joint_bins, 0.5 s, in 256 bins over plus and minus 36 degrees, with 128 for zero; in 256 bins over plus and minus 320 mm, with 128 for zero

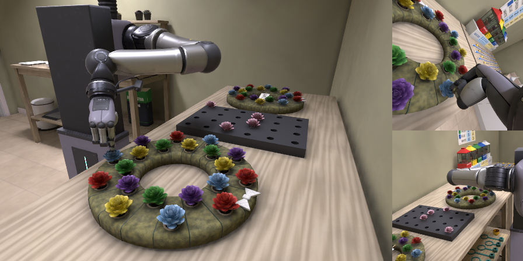R joints 116 106 -111 117 135 -82 -80, -339 -320 929, -2 -1 -100, -81 -59 2, 0, tips 18 37 68, 15 39 104, 5 36 63, -8 33 55. Torso joints 769. Base. Camera -698 -695 1177, 84 38 -39, 41 -91 1

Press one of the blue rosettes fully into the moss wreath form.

126 128 128 128 126 127 129 0 128 128 128 128 129 128 128 128 128 128 128 128 128 128 128 128
